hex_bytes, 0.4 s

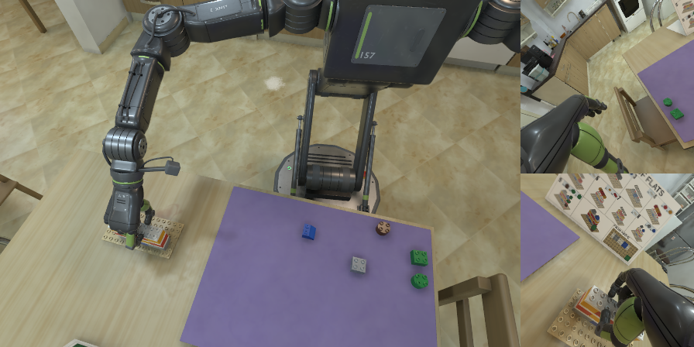R -279 661 257, 2 100 -2, -22 -1 -98, 11, tips 18 29 104, 18 66 105, 6 45 63, -11 43 56, -22 42 51. L 547 433 241, 0 100 0, 11 0 99, 96, tips 15 12 123, 21 -106 124, 4 -106 125, -13 -107 122, -28 -104 102. Base. Camera 738, -1 85 53, 100 1 0

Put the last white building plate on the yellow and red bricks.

7FB8107917D780A805CA77F47B58037F48348038007F98148027F880F8008008008087F68027FA7FB800000800800800800800800800800800800800800800800800800800800
